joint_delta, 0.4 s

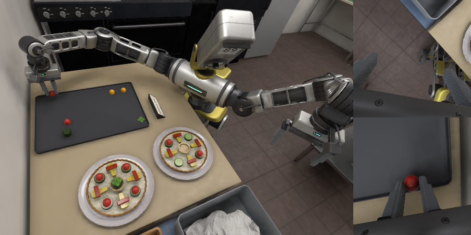R joints 122 59 -116 58 -77 100 -60, 482 -501 52, 1 0 -100, 85 -53 1, 24. L joints 11 132 14 89 134 -112 9, 292 413 235, 0 0 -100, 0 -100 0, 110. Torso joints 247. Base. Camera 772 232 675, -61 -27 -74, -54 83 14

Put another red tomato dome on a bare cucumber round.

R543492512684537510650499 L501499499501500501500500 B500500500
